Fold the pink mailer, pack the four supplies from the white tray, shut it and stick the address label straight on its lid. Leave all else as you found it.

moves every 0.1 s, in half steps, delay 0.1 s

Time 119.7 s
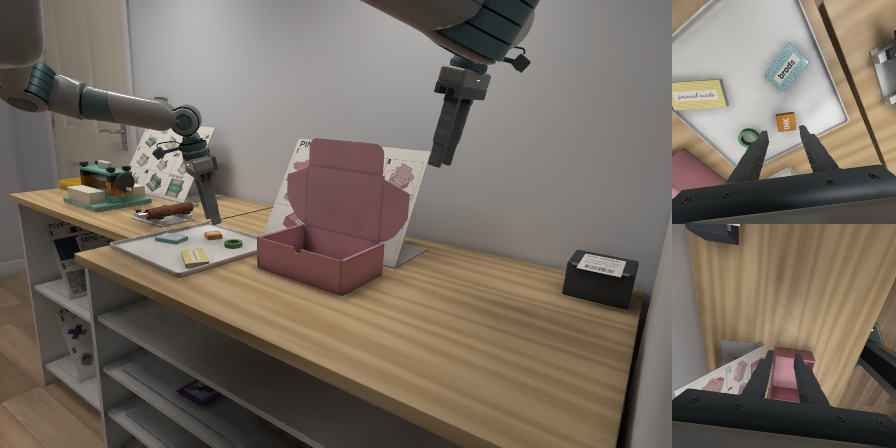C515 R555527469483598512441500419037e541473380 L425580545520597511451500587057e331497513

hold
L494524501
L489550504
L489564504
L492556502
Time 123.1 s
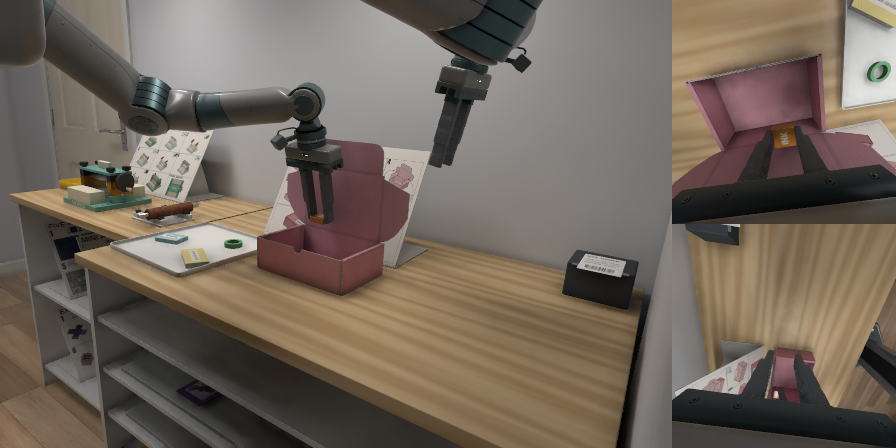C515 R556527469483598512441500420037e541474380 L502568504513598518421499561039e408506495

hold
hold
L497500499
hold
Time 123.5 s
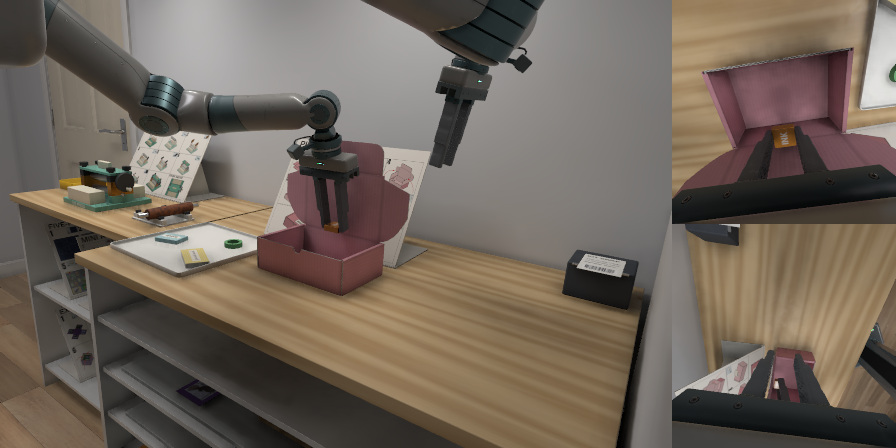C515 R555527469483598512441500420037e541474380 L506570501514597518419500559039e411505492

hold
hold
hold
hold
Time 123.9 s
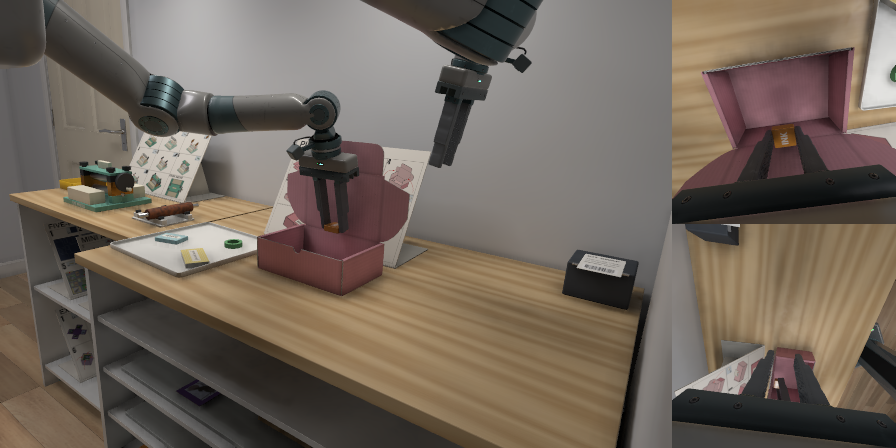C515 R556527469483598512441500420037e541474380 L506570501514597518419500559039e412505492

hold
hold
hold
L495496503
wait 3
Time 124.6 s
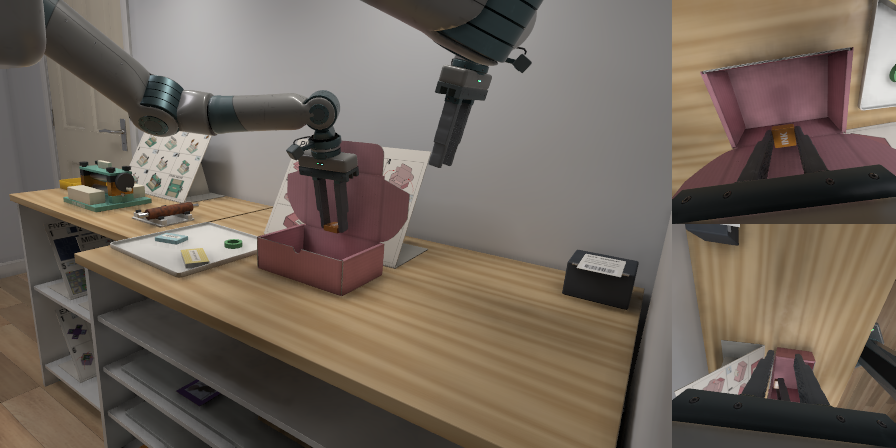C515 R556527469483598512441500420037e541474380 L506570502514597518419500559039e411505492

hold
L497532499
L496568500
L495598498
L496600500
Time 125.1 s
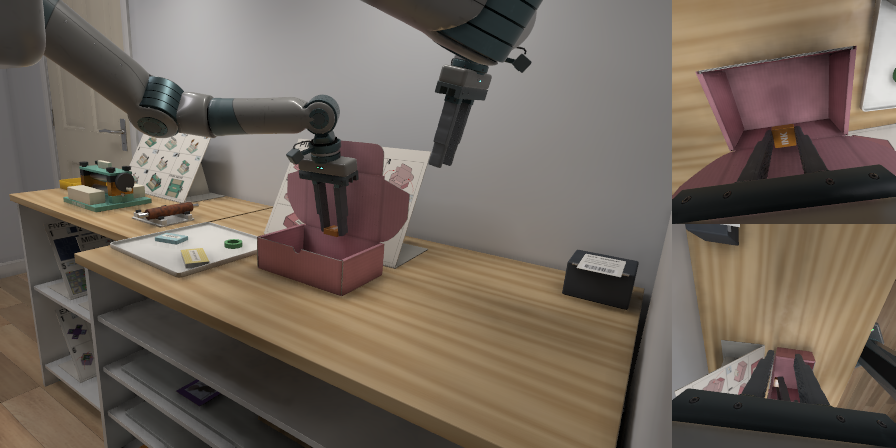C515 R555527469483598512441500420037e541474380 L506577502513597518419500559039e411508489

L497582499
L497558499502500499510
L497530499500500500507
hold
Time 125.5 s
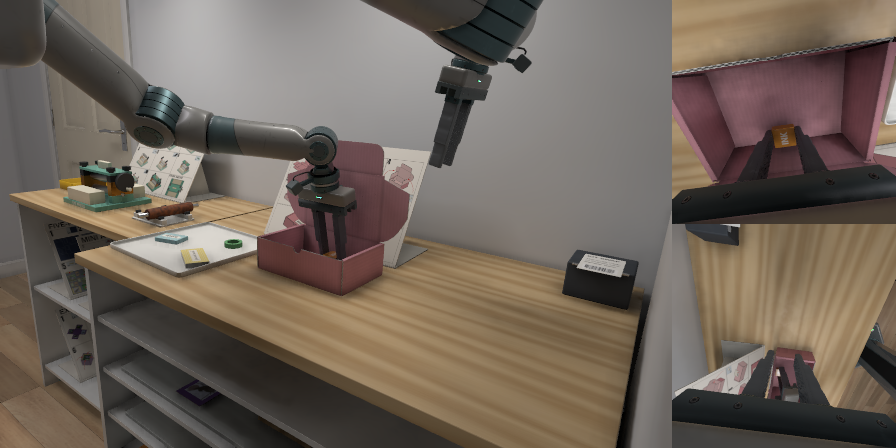C515 R556527469483598512441500420037e541474380 L506590502513597518419500559049e412511485

L497502499
L497492499
L497454499
L497408499e495472532
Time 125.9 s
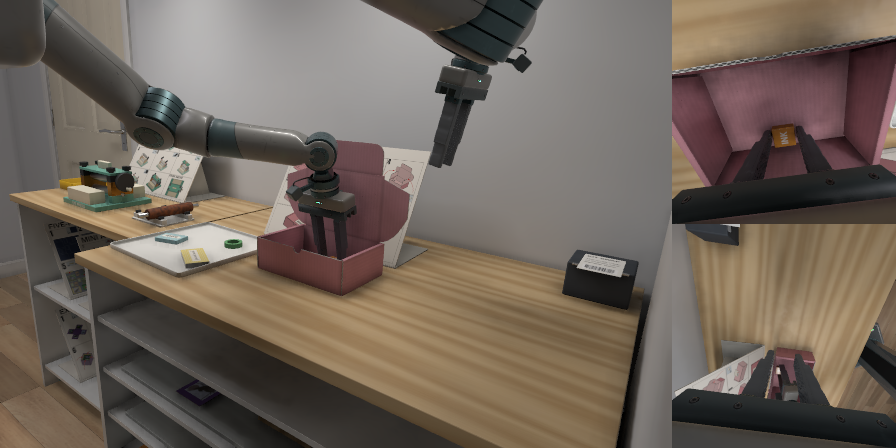C515 R556527469483598512441500420037e541474380 L506591502513598518419500559046e412511485

L496374500e496462543
L488368502e496458546
L459392509496496502500
L422424520493492504500
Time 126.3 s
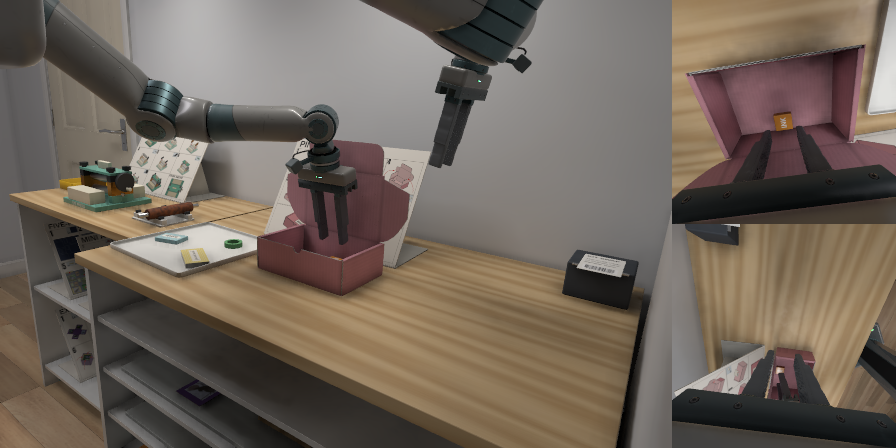C515 R555527469483598512441500420037e541474380 L505572502514597518419500559046e410506493

L388460530491490505500
L369484536489488506500
L361496538489486506500
L358502537488486507500e390510540
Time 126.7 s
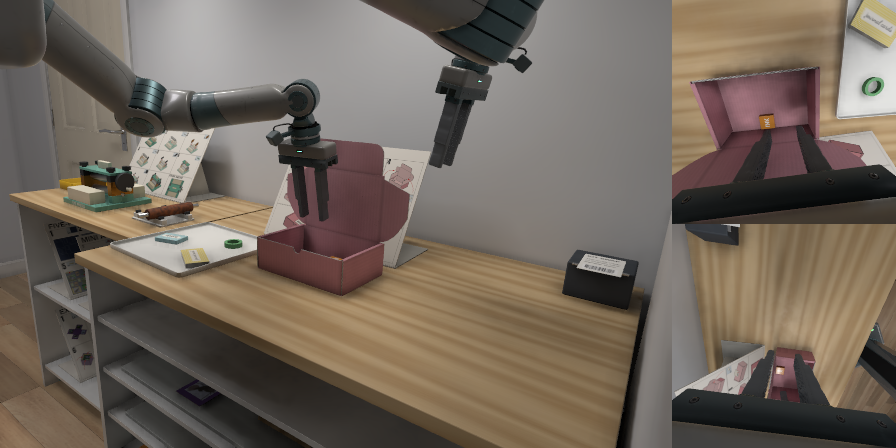C515 R555527469483598512441500420037e541474380 L488565507511598515416501555046e394508501

L361502538489486509500e390504537
L362504540489486509504e390500533
L364504543489486509500e393496529
L368508550488484507509
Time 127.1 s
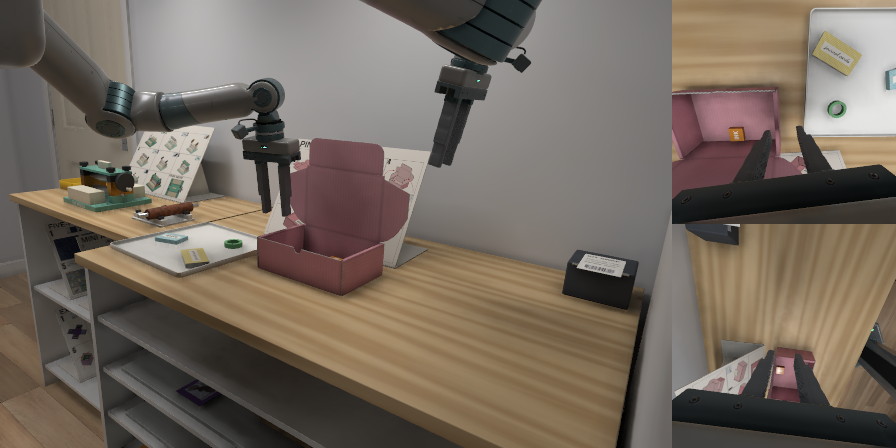C515 R555527469483598512441500420037e541474380 L466566513506599509412501548050e374509507

L380518564488484507500
L395536571488484507504
L422566566489488506500
L444588551491490505500
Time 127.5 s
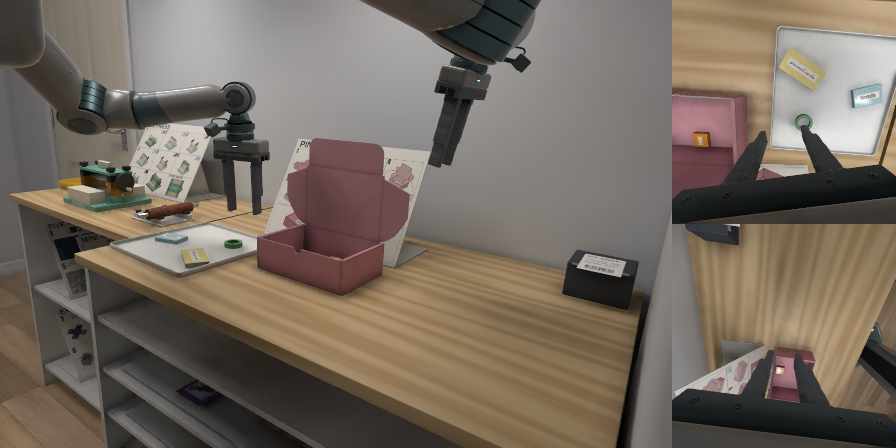C515 R555527469483598512441500420037e541474380 L445571525502600502408501539063e360508510

L469574531
L484542513
hold
hold
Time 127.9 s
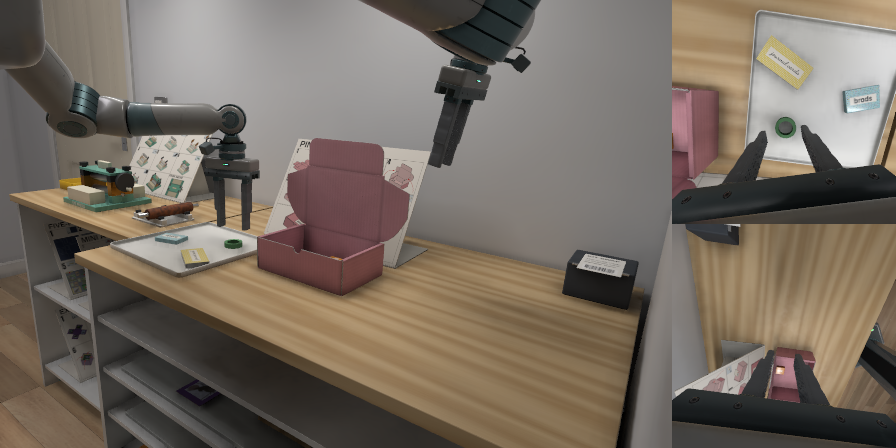C515 R555527469483598512441500420037e541474380 L442581530500600499407501536063e358510508

hold
hold
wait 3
L501498497
L503498496
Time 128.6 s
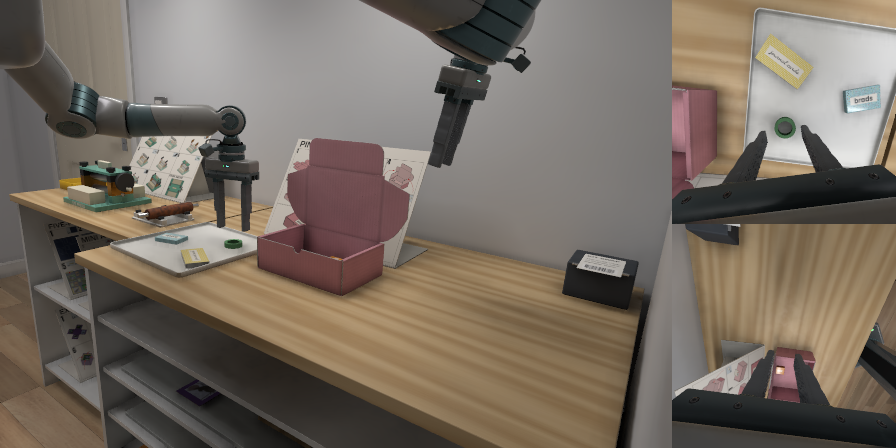C515 R555527469483598512441500420037e541474380 L441581530500600500407500536063e358510508

hold
hold
hold
L497524499
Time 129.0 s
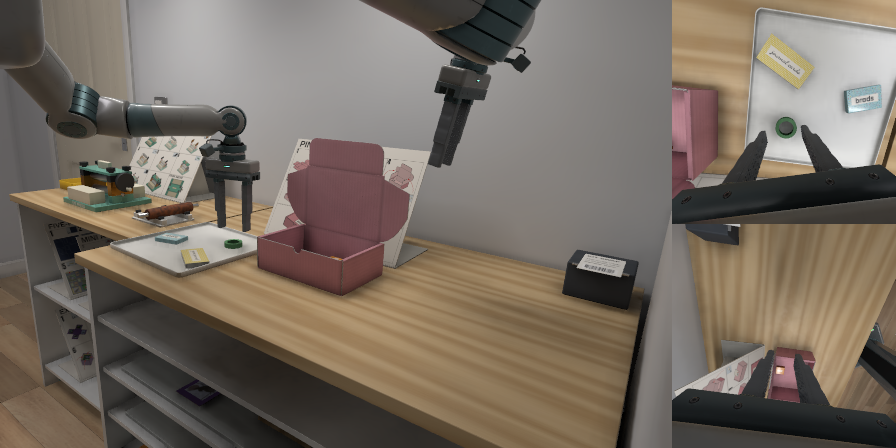C515 R555527469483598512441500420037e541474380 L442581529500600500407500536063e359510508

L496550500
L494564501
L496556500
L496534500
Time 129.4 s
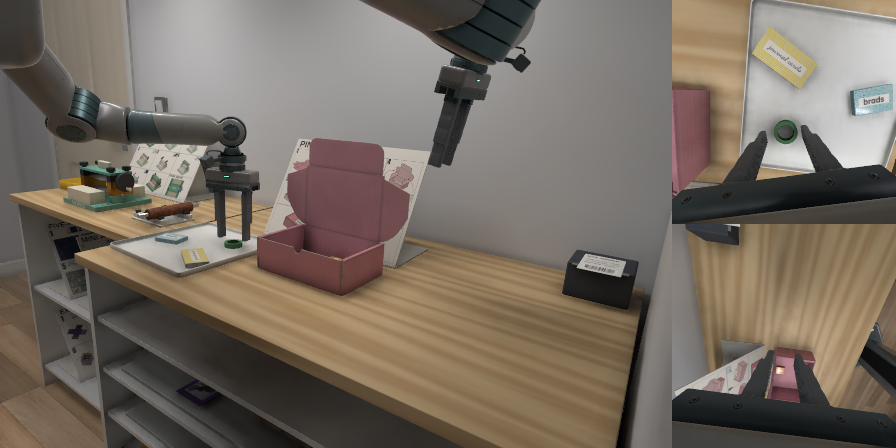C515 R555527469483598512441500420037e541474380 L441590530500600499407500536063e360513506

hold
hold
L499500498502500499460
L499498498500500500460
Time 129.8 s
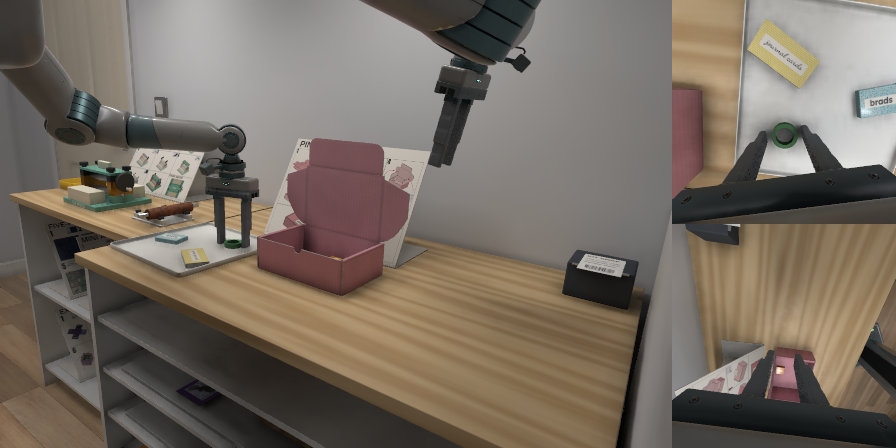C515 R555527469483598512441500420037e541474380 L441592530500600500407500536051e360513505

L499498498500500500460
L499498498500500500490
L499490498500500500490
L499452498500500500490
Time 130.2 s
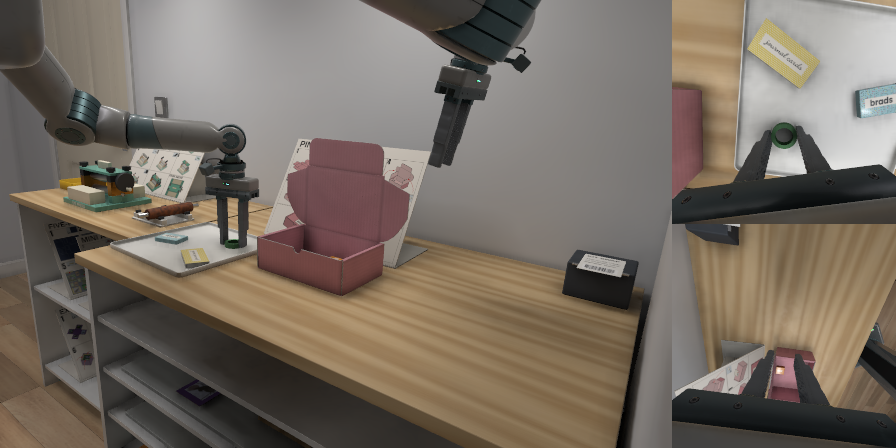C515 R555527469483598512441500420037e541474380 L441592530500600500407500536045e360513505

L501408497e498468526
L510376492500502500500e502458533
L520370482e517458532
L548394458498506501500
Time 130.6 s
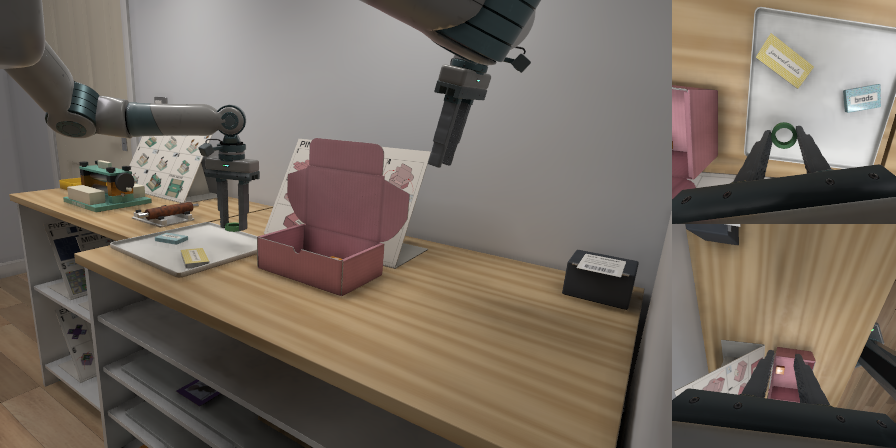C515 R555527469483598512441500420037e541474380 L443575529501600500407501537045e359508510

L574426439501510502500
L596460422501514502500
L606482414501516502500
L609492412500516500500
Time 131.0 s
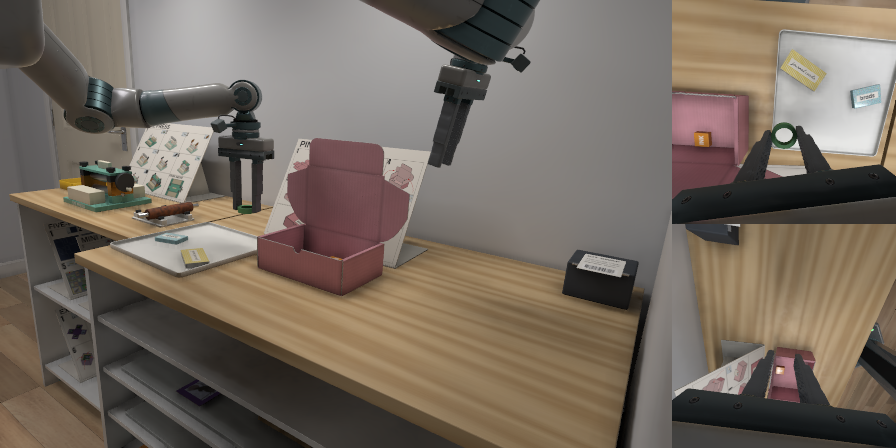C515 R555527469483598512441500420037e541474380 L457566518500600500410500543045e372507509

L609496412499516498500
L609496412499516498500
L608498411499516498500e613496461
L608498411502516499500
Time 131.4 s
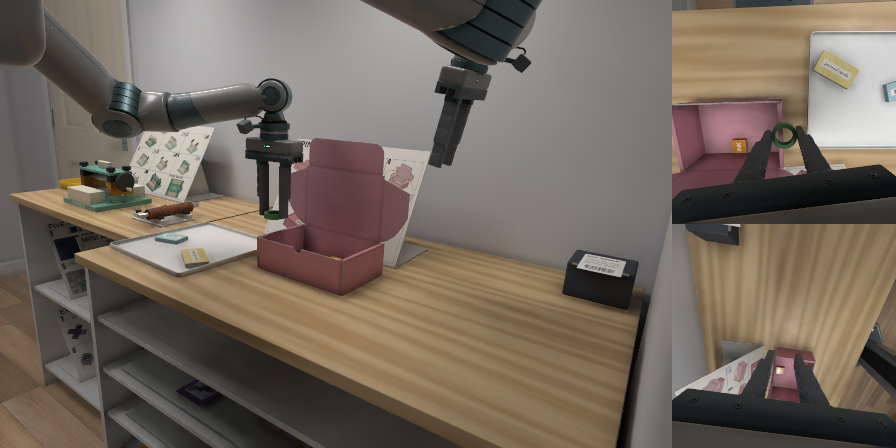C515 R555527469483598512441500420037e541474380 L475566503500600500414500551045e390508502

L608500413502514499500
L597516419501514497500
L583532431499512498500
L551532456
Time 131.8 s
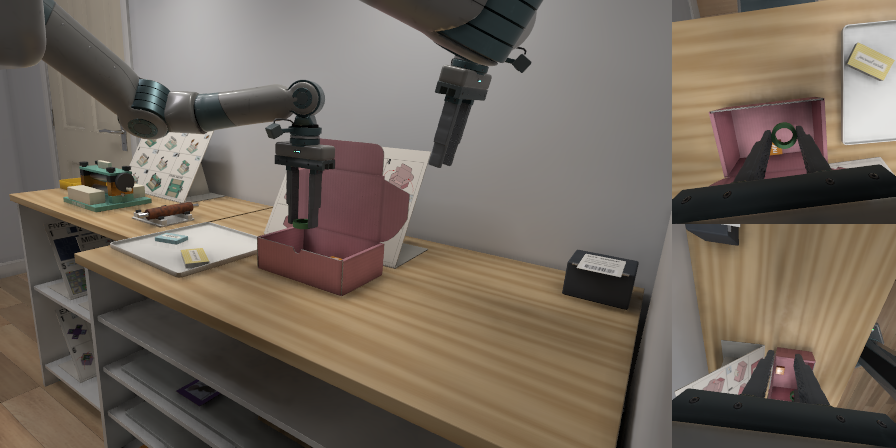C515 R556527469483598512441500420037e541474380 L492568489500600500419500558045e407508494

L524518478
hold
hold
hold
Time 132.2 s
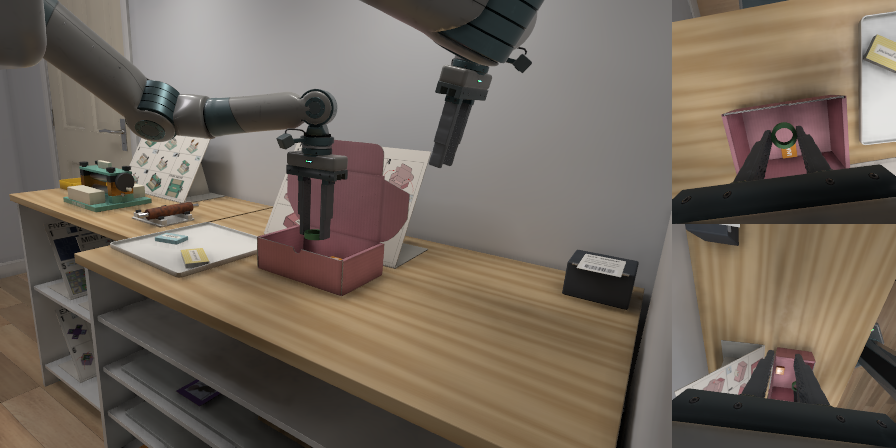C515 R555527469483598512441500420037e541474380 L495571487500600500420500559045e410508491

hold
hold
hold
hold
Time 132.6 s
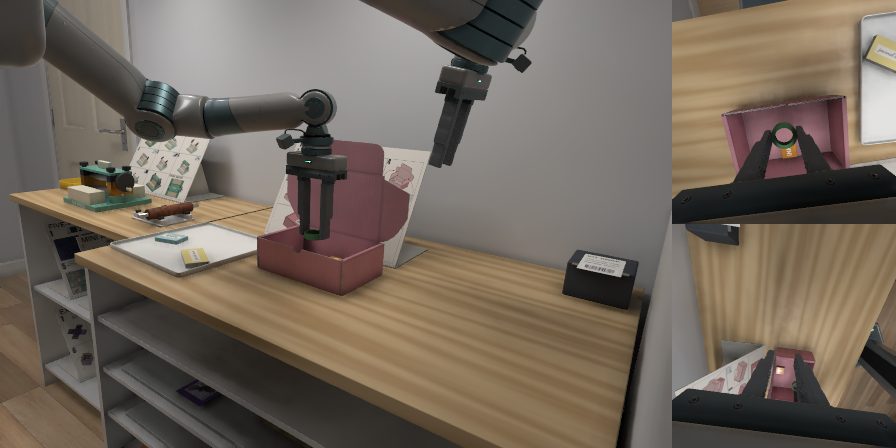C515 R555527469483598512441500420037e541474380 L495571487500600500419500559045e410508491

hold
L496498500
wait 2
L497532499
L497568499
L496598497
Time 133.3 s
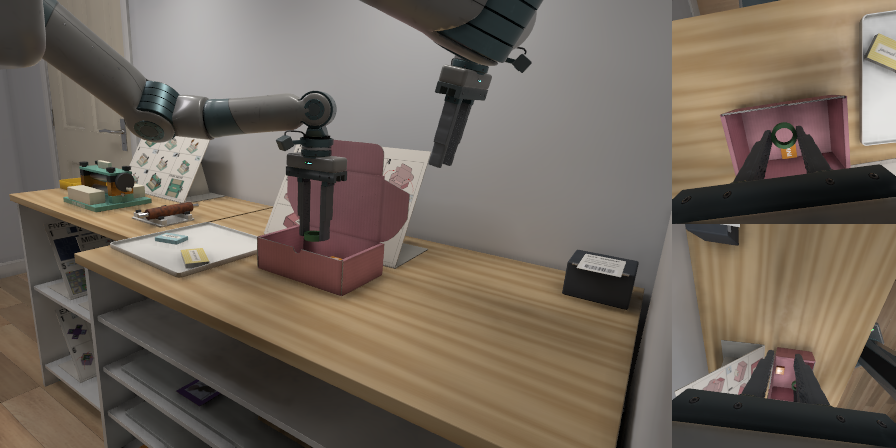C515 R555527469483598512441500420037e541474380 L495575487500600499419500559045e410509490

L497600499502500499500
L497582499
L497558499502500499510
L497530499501500497507
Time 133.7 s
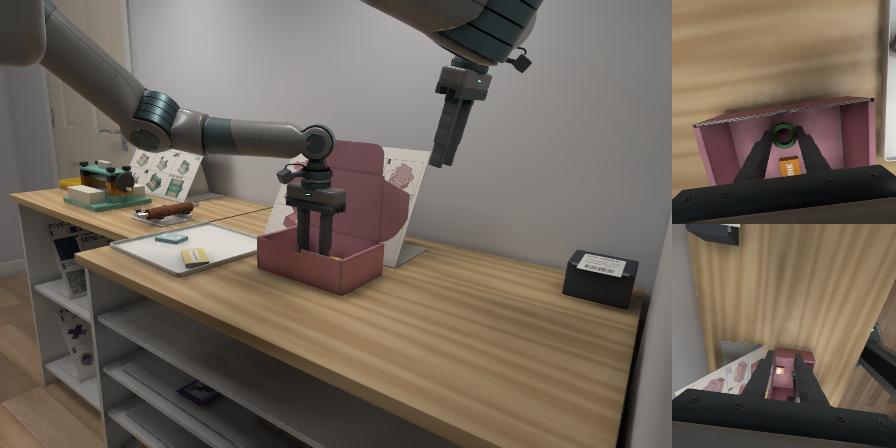C515 R556527469483598512441500420037e541474380 L495590486500600500419500559050e410514485

hold
hold
L498492501
L497454499e502482517
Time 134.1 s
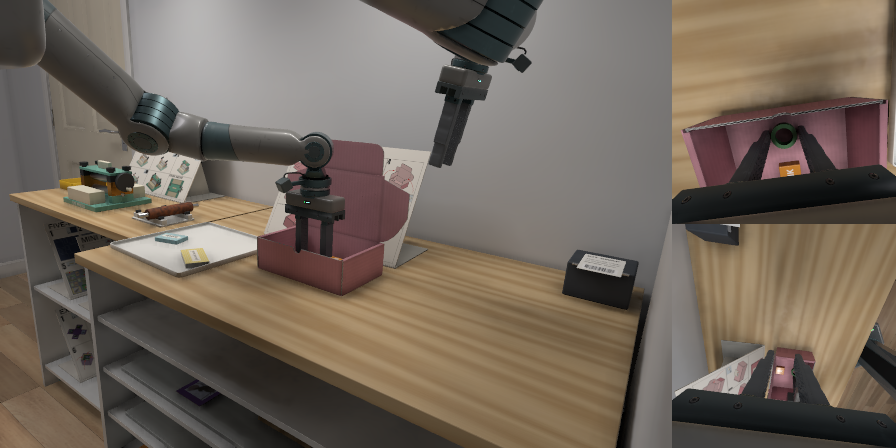C515 R555527469483598512441500420037e541474380 L495592486500600500419500559052e410514484

L497412499e505470529
L498378501e505460538
L493372499500498500503
L471390505501488502500
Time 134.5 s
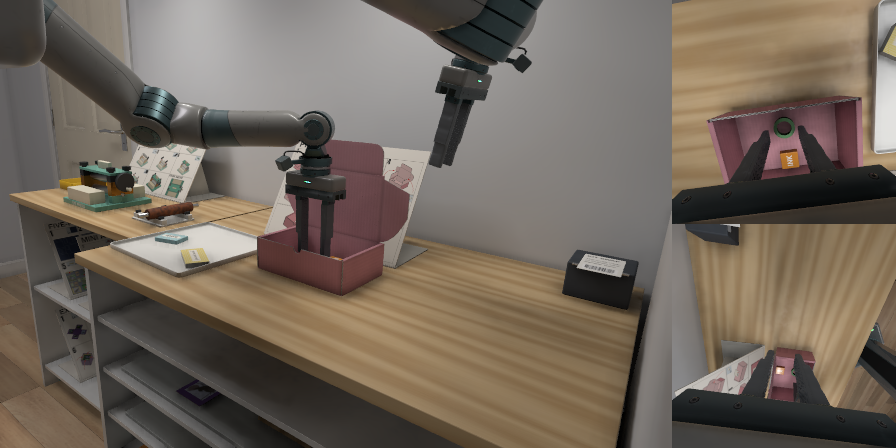C515 R555527469483598512441500420037e541473380 L495576487501600501419500559055e409509490

L441418510501476502500
L415454515501466502500
L399480519500458500504
L391496521500454500500e408526528
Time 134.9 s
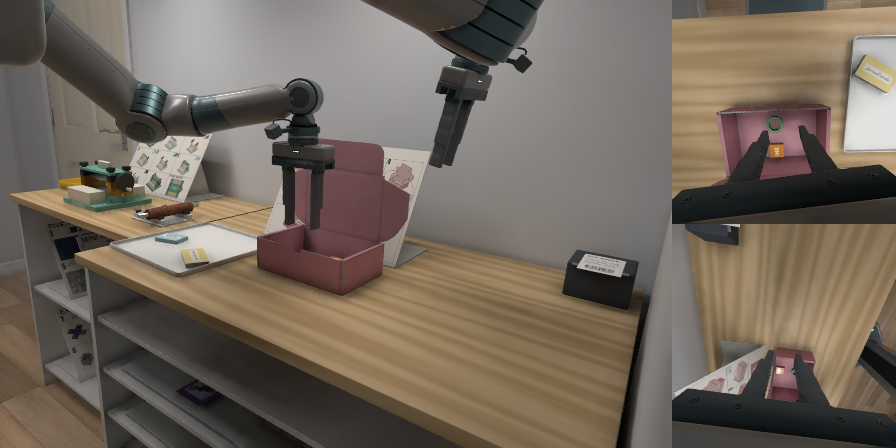C515 R556527469483598512441500420037e541474380 L484565489501600502411500545059e399511495

L388504521501454502503e404512537
L388506521501454502500e404500541
L390506520503454501500e403490544
L390504520501454502500e402496533
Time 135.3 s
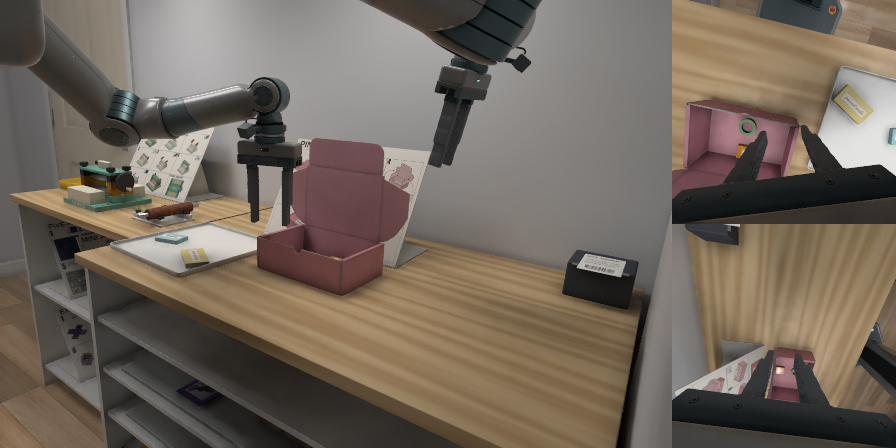C515 R555527469483598512441500420037e541474380 L464566493500600503401500516062e382513502

L390504520501454502505e402502522
L389510518501454502500e402512508
L389518518503454501500
L390532520503454501500
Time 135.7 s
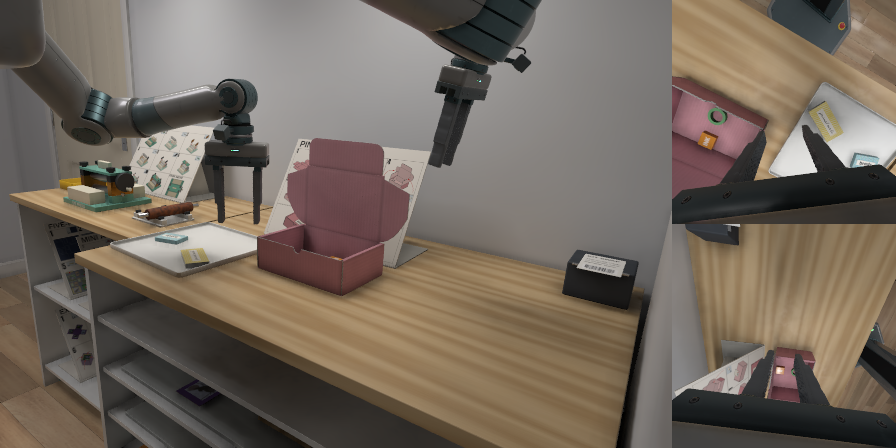C515 R555527469483598512441500420037e541474380 L448568496499600504400500493067e365514504

L390546520502454499505
L392562519502454499500
L398566518503456501500
L426550511503470501500
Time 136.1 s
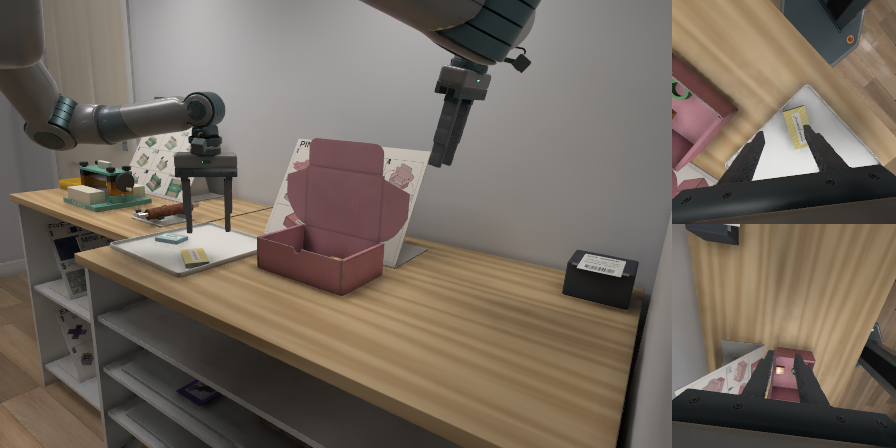C515 R555527469483598512441500420037e541474380 L430577499499600505406500467072e346517501

L460526506
hold
hold
hold
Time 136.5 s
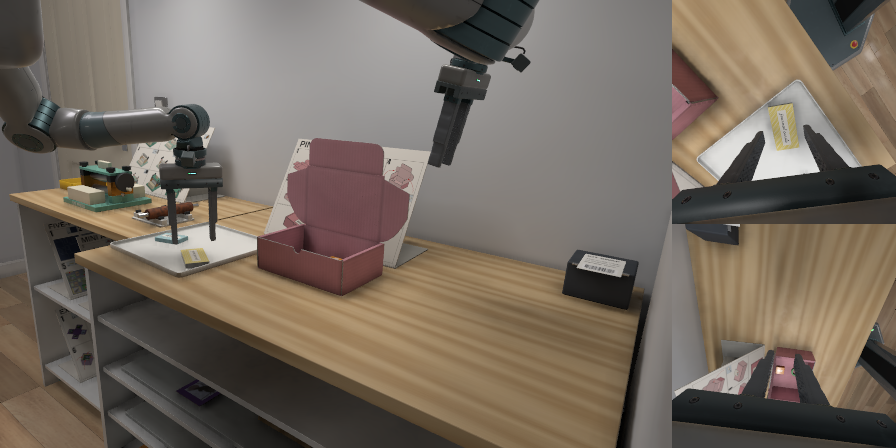C515 R555527469483598512441500420037e541474380 L425581500498600505408500461072e342518500

hold
hold
L496526502
L495552503
L494564501e499512487
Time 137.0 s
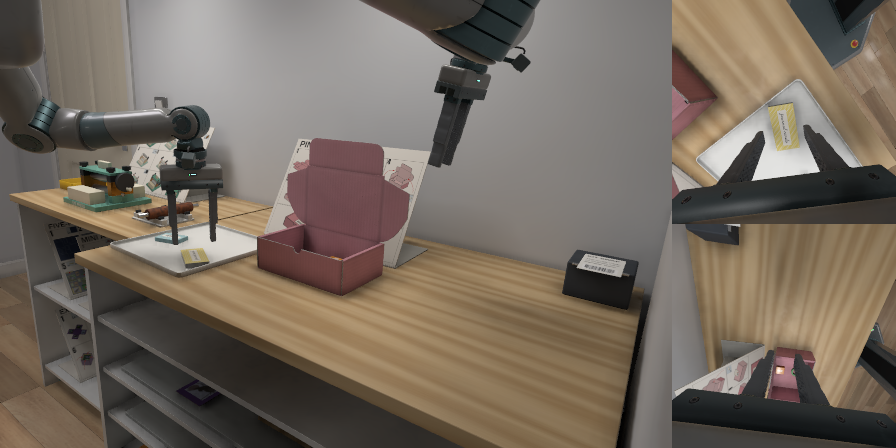C515 R555527469483598512441500420037e541474380 L425586501498600505408500461072e341519499

L496556500
L497534499
hold
hold
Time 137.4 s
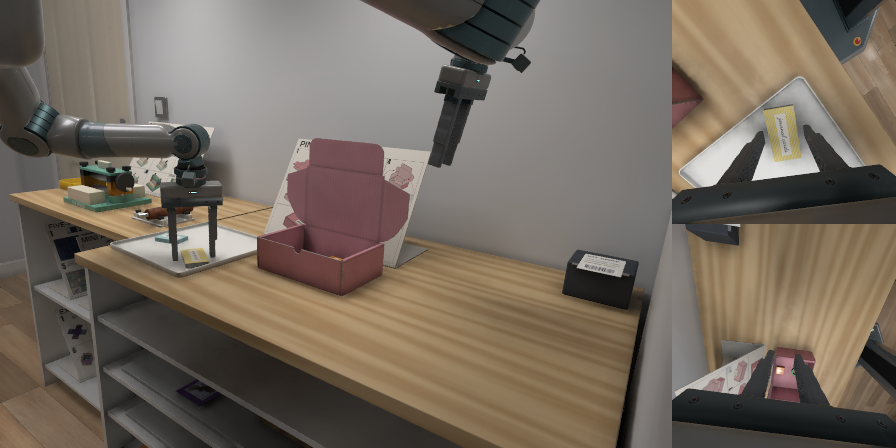C515 R555527469483598512441500420037e541473380 L425592501498600505408500461072e341520497

L499500498500500500460
L499498498500500500460
L499498498500498500460
L499498498500500500490
